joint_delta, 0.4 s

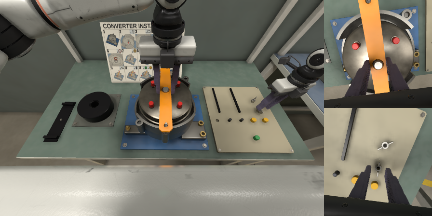R joints 74 72 -85 85 86 -79 3, 452 -485 43, 0 0 -100, 16 -99 0, 34. L joints 97 11 -84 92 97 -97 81, 417 -13 207, 0 0 -100, -1 -100 0, 38. Torso joints 338. Base. Head 0 57. Camera 140 0 519, 54 0 -84, 0 -100 0

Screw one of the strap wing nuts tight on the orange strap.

R476489495483496529500500 L501500501500501499500489 B500500500 E501500
